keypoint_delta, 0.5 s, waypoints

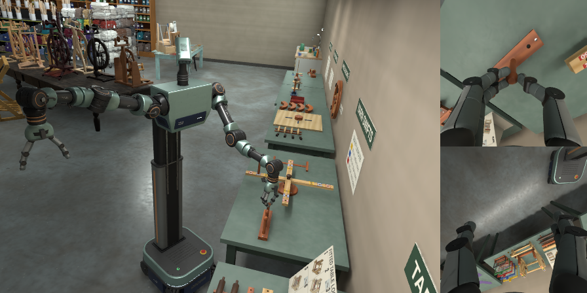R -610 575 1012, 0 100 0, 71 0 71, 126, tips 0 -75 146, 12 74 147, -12 74 147. L 330 1035 1446, 0 100 0, 87 0 50, 11, tips 0 14 145, 12 -13 146, -12 -15 146. Base. Camera 1170, 2 43 90, 100 -5 0

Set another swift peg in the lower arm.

R500500500 L518425537490499495509499505t500474486i500519492m500522490 B500500500
